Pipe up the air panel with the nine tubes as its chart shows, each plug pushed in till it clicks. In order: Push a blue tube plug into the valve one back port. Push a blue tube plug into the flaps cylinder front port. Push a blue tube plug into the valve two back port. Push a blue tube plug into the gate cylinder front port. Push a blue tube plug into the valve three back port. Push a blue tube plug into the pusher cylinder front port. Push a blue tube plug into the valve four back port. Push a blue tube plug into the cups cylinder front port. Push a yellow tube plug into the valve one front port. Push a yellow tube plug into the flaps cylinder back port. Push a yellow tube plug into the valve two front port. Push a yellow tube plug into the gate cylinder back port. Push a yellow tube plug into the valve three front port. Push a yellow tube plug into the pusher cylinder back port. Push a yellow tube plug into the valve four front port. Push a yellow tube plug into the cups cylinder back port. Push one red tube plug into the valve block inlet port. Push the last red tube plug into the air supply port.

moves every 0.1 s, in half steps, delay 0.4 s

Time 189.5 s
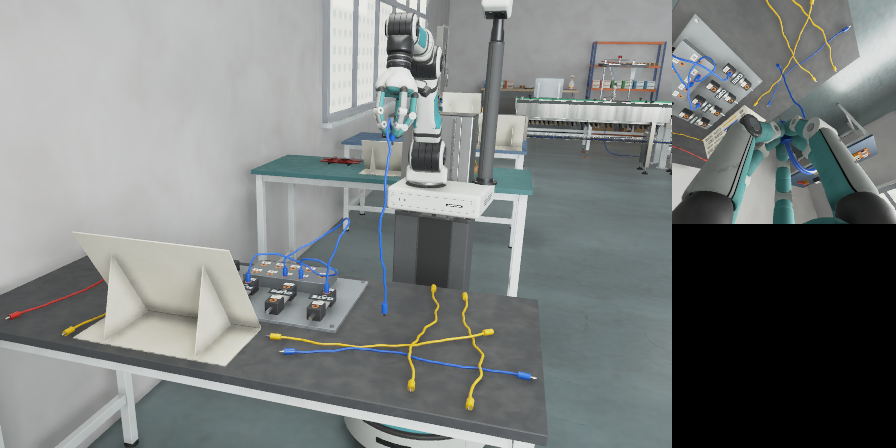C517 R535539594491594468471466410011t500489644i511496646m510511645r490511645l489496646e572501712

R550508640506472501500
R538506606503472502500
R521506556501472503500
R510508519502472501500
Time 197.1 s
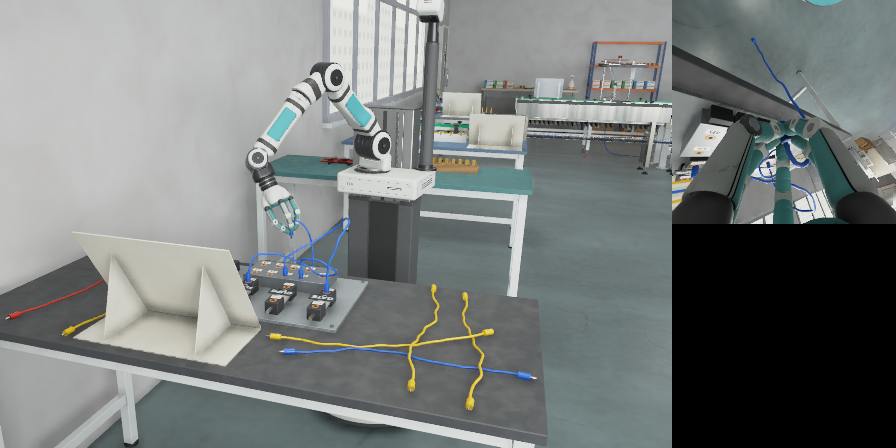C517 R463639694545586474573448456011t500490644i511496646m510511645r490511645l489496646e492520763

R482504408
R480500419
R480496428
R482496439
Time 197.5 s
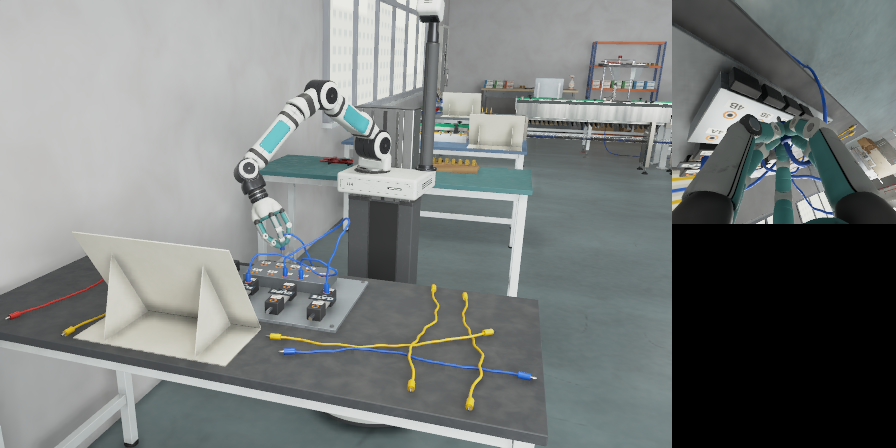C517 R457643670544586474573449456011t500490644i511496646m510511645r490511645l489496646e488535751

R488498454
R494498478
hold
hold
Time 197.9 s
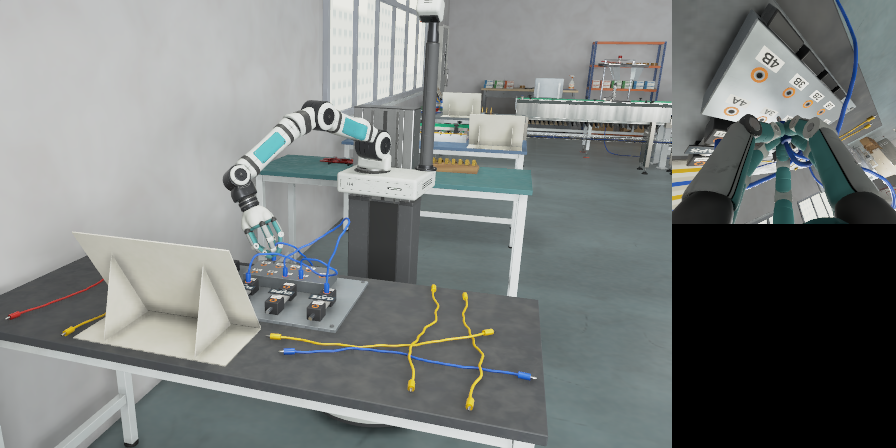C517 R452644650544586474574449456011t500490644i511496646m510511645r490511645l489496646e485556740

hold
hold
hold
hold
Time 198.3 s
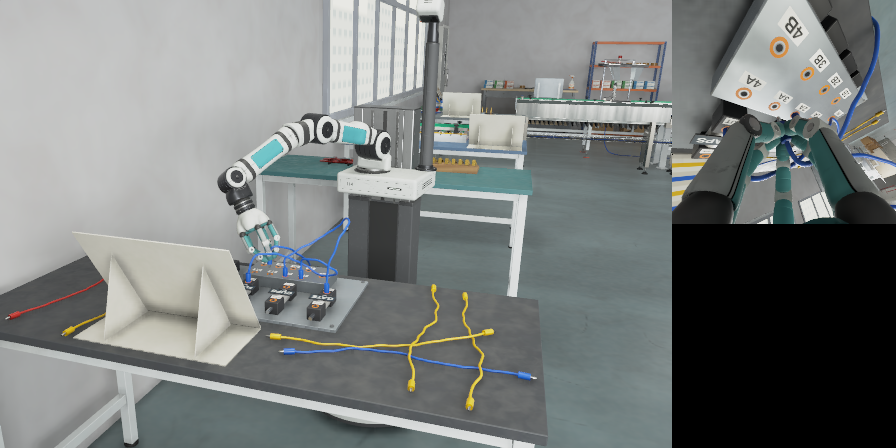C517 R451644646544586474574449456011t500490644i511496646m510511645r490511645l489496646e484560739

R502504501503500511500
R503510499507502523500
R504514500506502525500
R503516502505502519500
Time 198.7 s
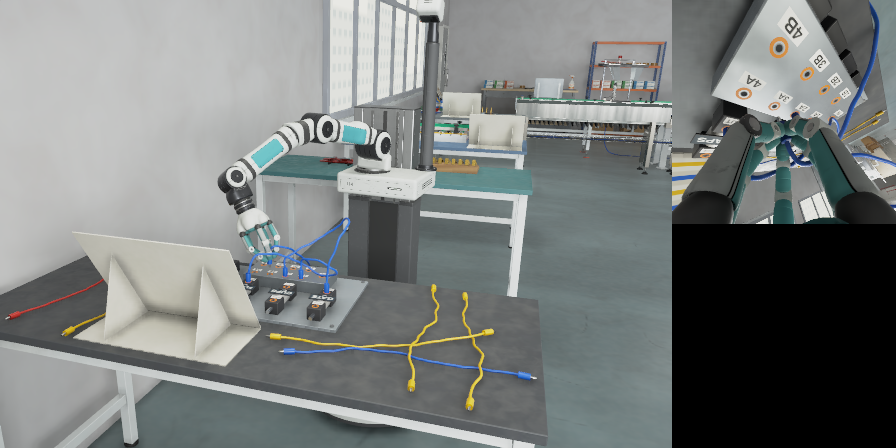C517 R451644646544586473574449456011t500490644i511496646m510511645r490511645l489496646e484560739

R502516504505502512500
R502514501
R502514501
R501516503
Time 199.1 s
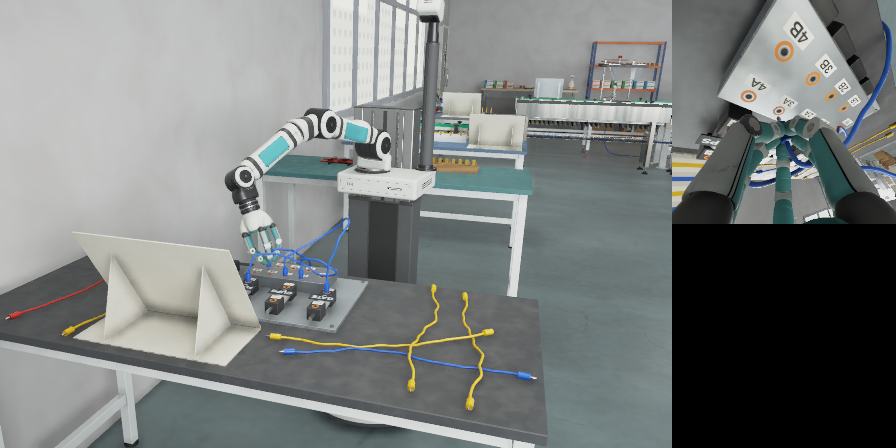C517 R451647646532592476579460453011t500490644i511496646m510511645r490511645l489496646e488555738

hold
R501516503
hold
hold
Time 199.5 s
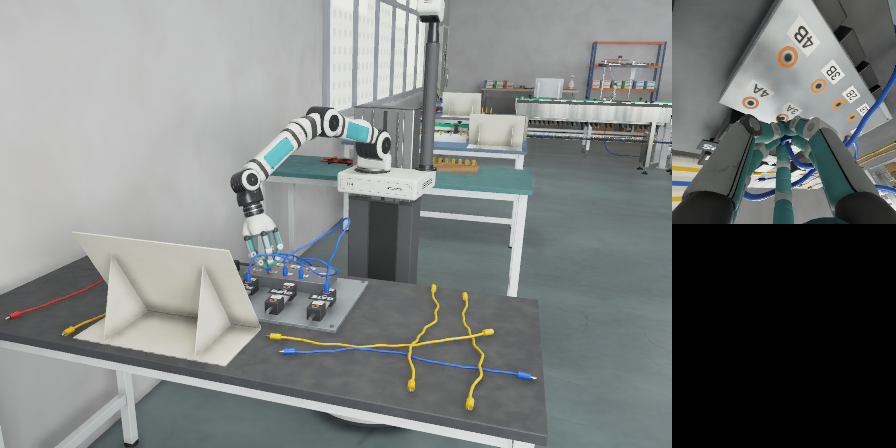C517 R451650646527594478581465452011t500490643i511496646m510511645r490512645l489497646e489555737

hold
R501502503
R501488503
R501478503
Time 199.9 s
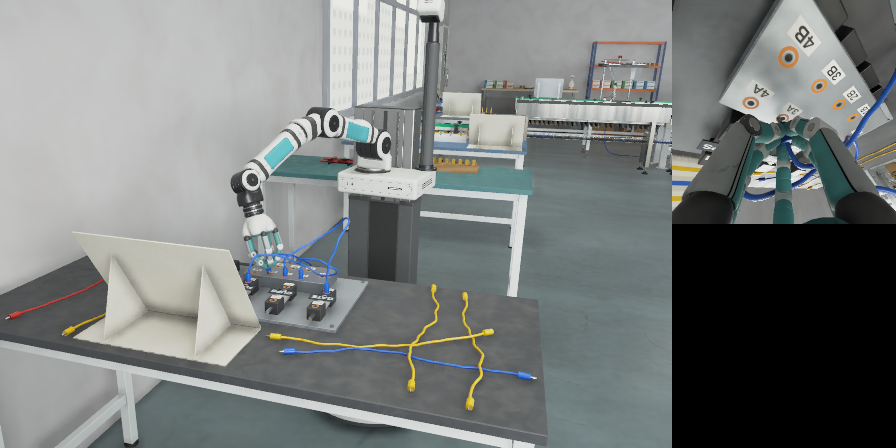C517 R450650645527594477581465452011t500490643i511497646m510511645r490512645l489497645e489555737

R501472505
R501480505
hold
hold
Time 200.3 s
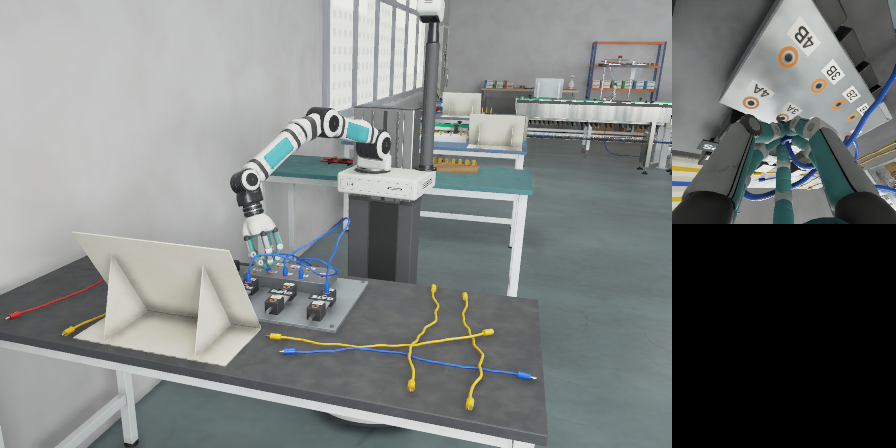C517 R450649645527594478581465452011t500490643i511496646m511511645r490512645l489497645e489554737

hold
hold
R502498501
hold
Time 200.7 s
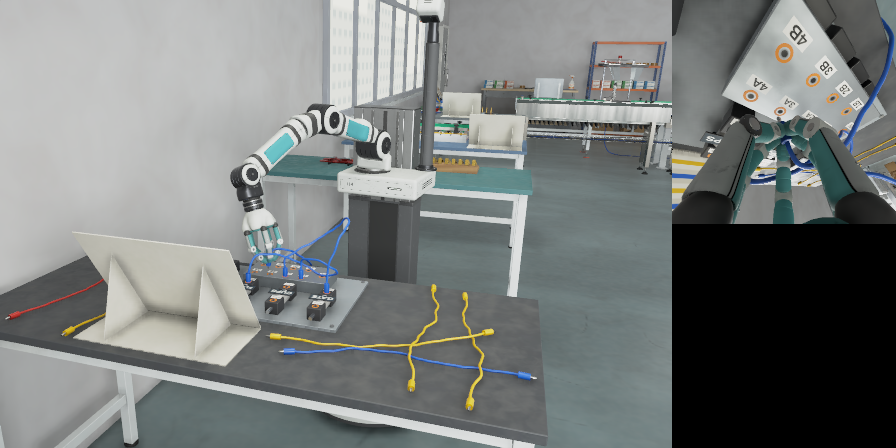C517 R451646646527594478581465452011t500490643i511496646m511511645r490512645l489497645e490552738

hold
R501498503
hold
hold
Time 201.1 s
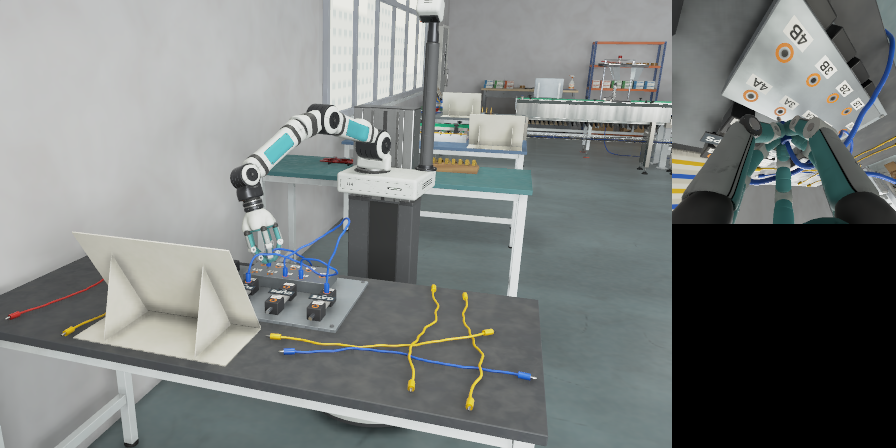C517 R451646646527594478581465452011t500490643i511496646m511511645r490512645l489497645e490552738

hold
hold
hold
R501508503497498482500
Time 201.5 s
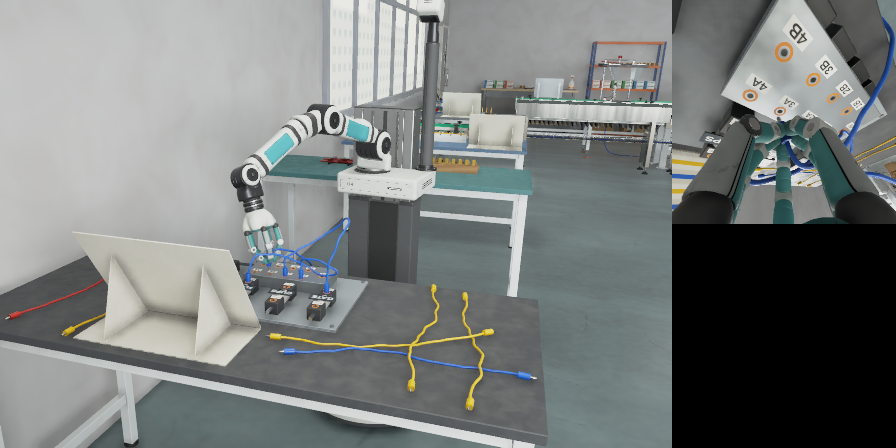C517 R451646646527594478581465452011t500490643i511496646m511511645r490512645l489497646e490552738

R501518503491496467500
R498518503494498475500
R499506502
R503502502
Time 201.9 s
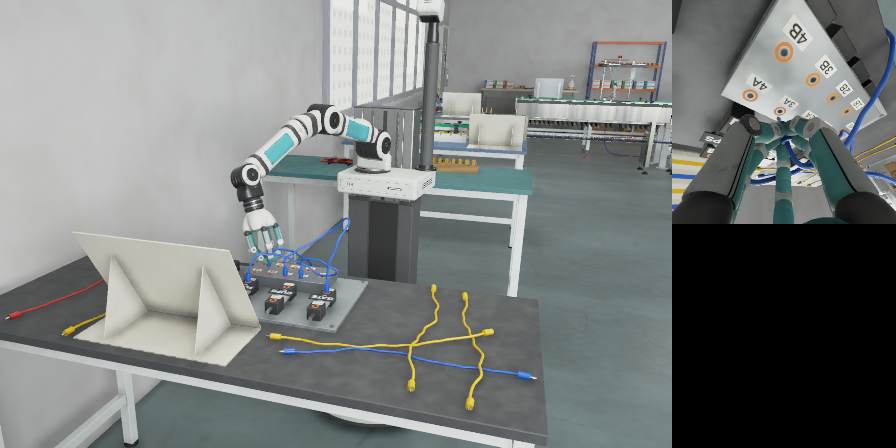C517 R451646646529593478580464452011t500490643i511496646m511511645r490512645l489497645e488555738

R502504504
R501506503
R499506502
hold
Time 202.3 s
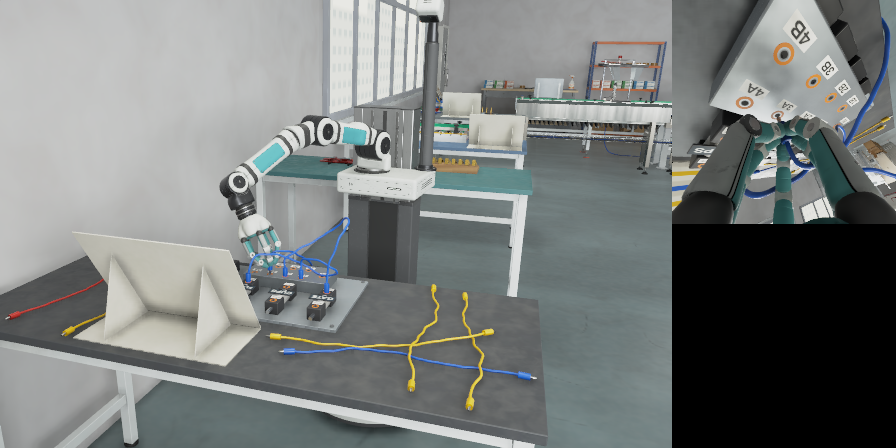C517 R451649645542587475575451455011t500490643i511496646m511511645r490512645l489497646e485562737

hold
hold
hold
R503506502
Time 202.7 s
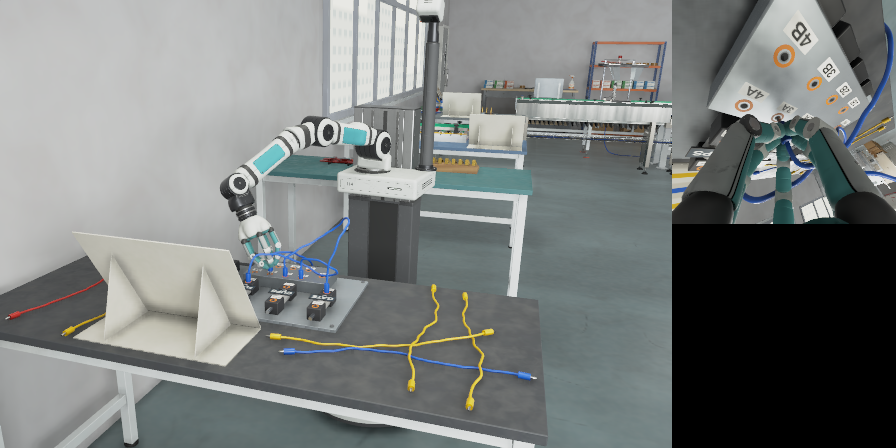C517 R451650646542587475575451455011t500490643i511496646m511511645r490512645l489497645e485563737

R503510502
R503510502
hold
hold
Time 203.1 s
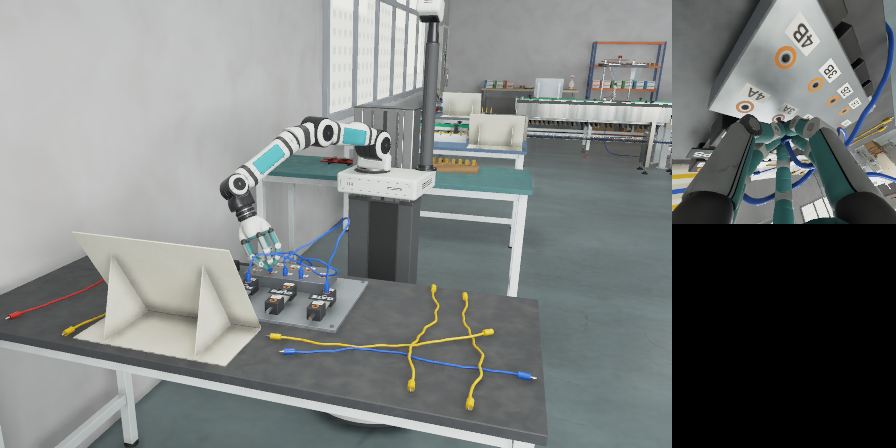C517 R451650646542587475575451455011t500490643i511496646m511511645r490512645l489497645e485563737

hold
R503510502
R503516502
R503520502
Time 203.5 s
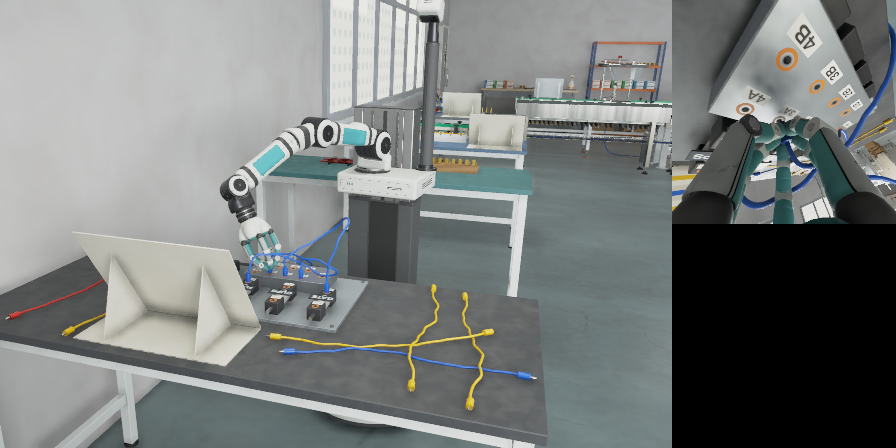C517 R451651646542587475575451455011t500490643i511496646m511511645r490512645l489497645e485563737

R503524502
R503524502
hold
Rt500517488i469510474l531509474
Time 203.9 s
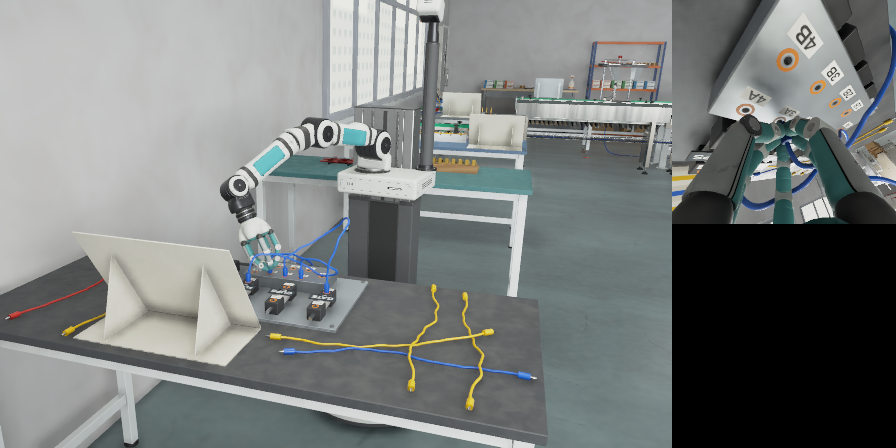C517 R451652646542587475575451455011t500490643i511497646m511511645r491512645l489497645e485564737

hold
hold
hold
R506508501
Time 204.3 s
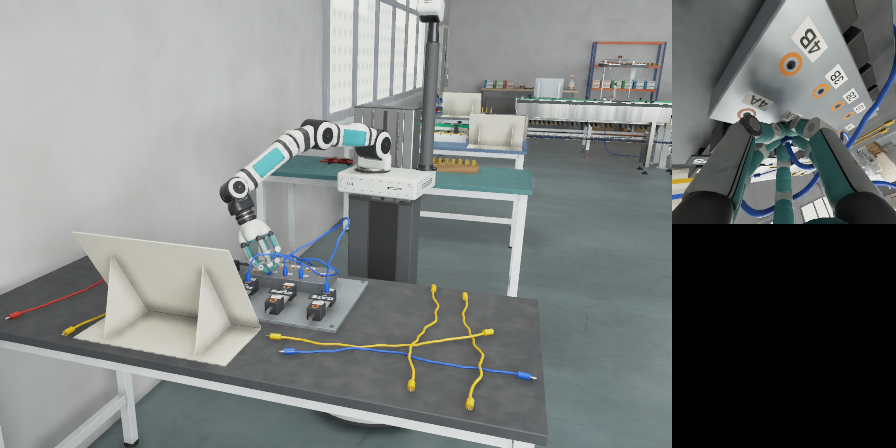C517 R451653646542587475575451455011t500491643i511497646m511511645r491512645l489497645e484565737

R506500501
R506496501
R503492502
R503492502
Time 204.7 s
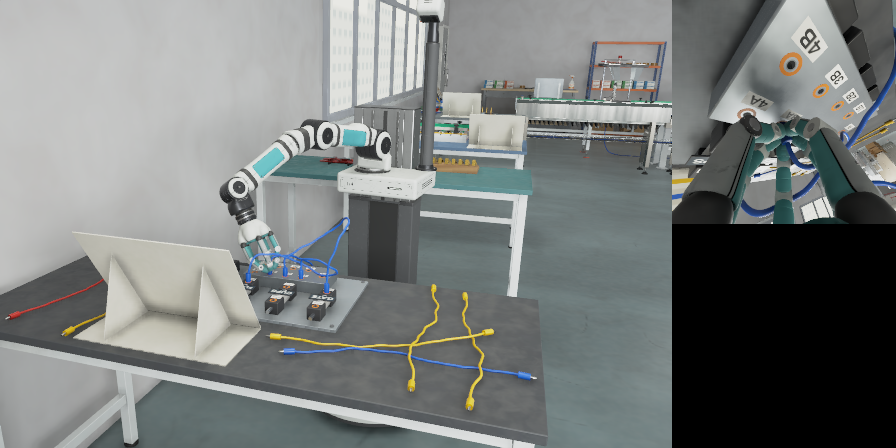C517 R451653646542587475575451455011t500491643i511497646m511511645r490512645l489497645e484565737

hold
hold
hold
hold
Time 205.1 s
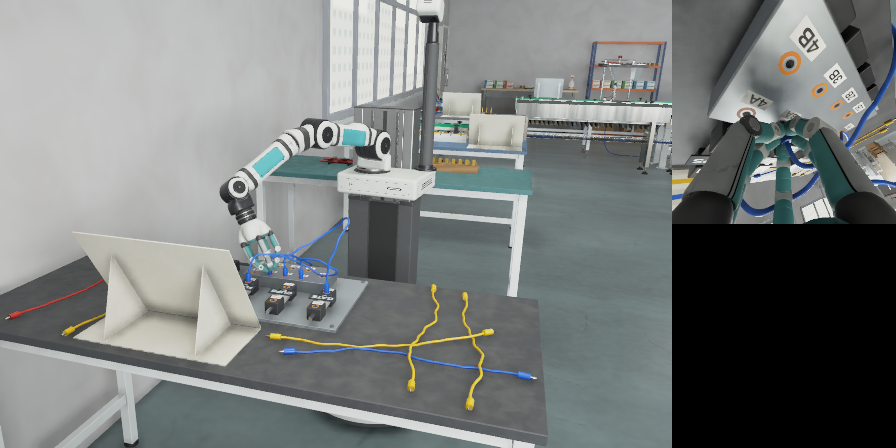C517 R451652646542587475575451455011t500490643i511496646m511510645r490512645l489497646e485564737

hold
hold
R503496502t500515489i472510477m480478478r518477479l528509477
R502500501t500503496i487505489m489490490r509489490l513504489
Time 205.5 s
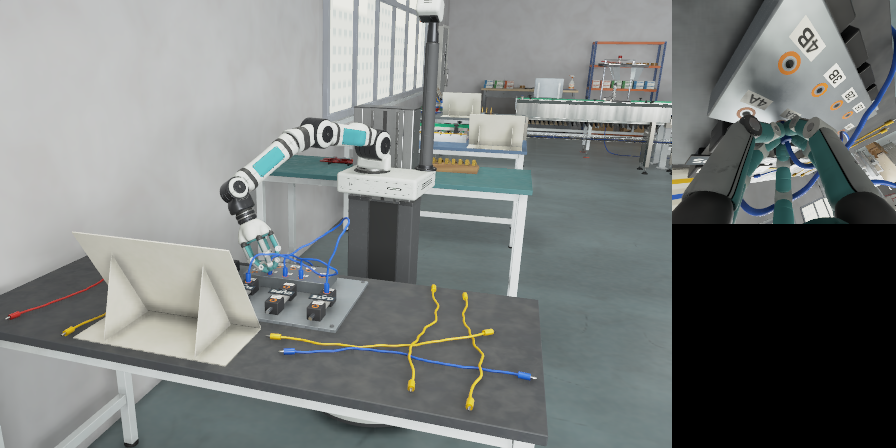C517 R451652646542587475575452455011t500490643i511496646m511510645r490512645l489497646e485564737

Rt500487502i509498499m502507499r497506499l491497499
Rt500483503i518495501m507514501r492513502l482494501
Rt500480504i520495502m508516502r491515503l481494502
Rt500488502i514496502m508515502
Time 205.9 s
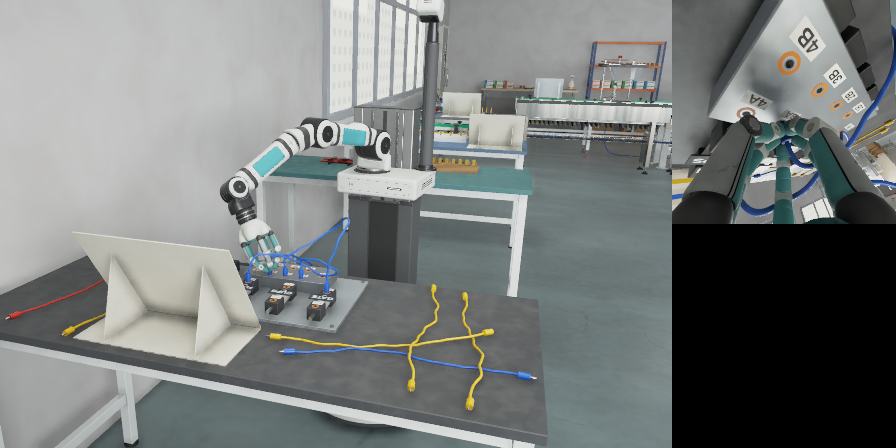C517 R451652646542587475575452455011t500490643i511496646m511510645r490512645l489497646e485564737

Rt500489503i505498501m506512502r496507501l495498501
R501500503t500489503m504509501r498504500l499500500
R501494503t500489504m502506501
R500486504t500488504m501504501r499501500
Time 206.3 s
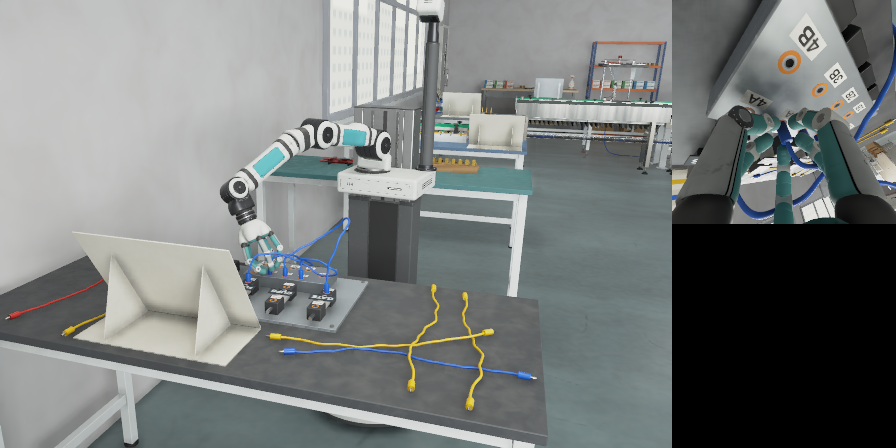C517 R451652645542587475575451455037t500476644i527491646m517521646r483523646l473491646e485564737

R499480506m500502501r500499500l501500500
R494478506m500501501r501497500
R484478512t500501500m499499501r502497500
R473484519t500506499m498499500
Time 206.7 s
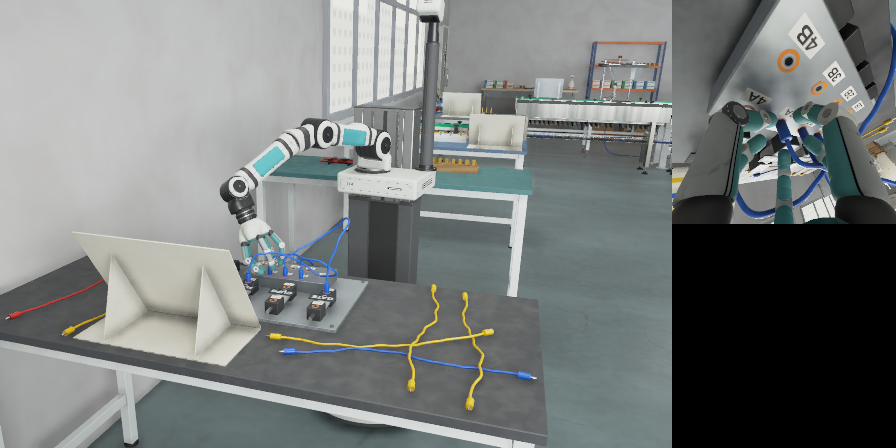C517 R451652646542587475575451455049t500471645i530490647m520529646r480528647l470490646e485564737

R464488525m498498500
R462492526t500504499m498497499
R466488522t500502499m499496499
R477488516
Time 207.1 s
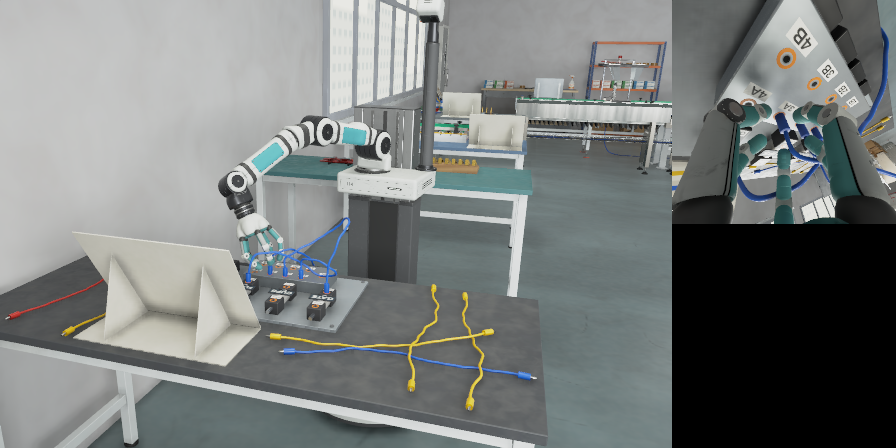C517 R448647647542587475575451455053t500464648i529490647m520529648r481525647l471490646e483562739

R490490508
R500496504
hold
hold
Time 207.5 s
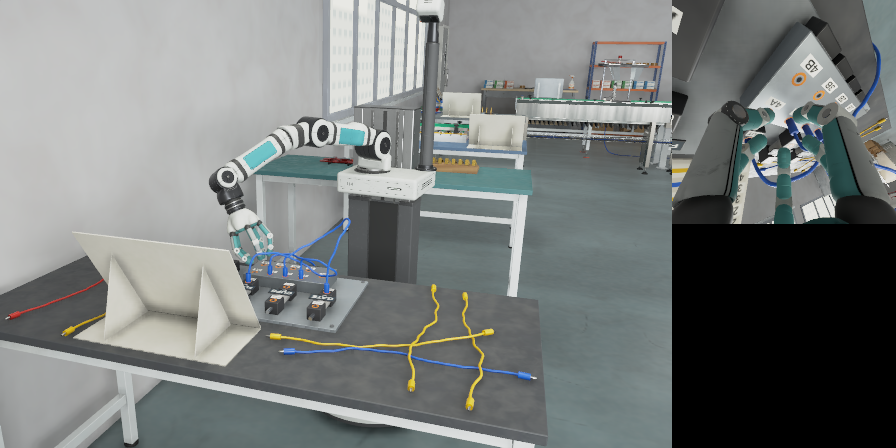C517 R440645652542587475575451455046t500469647i529490647m519526647r482525647l471490646e480564741

hold
hold
hold
R494468506498502503500i499501500
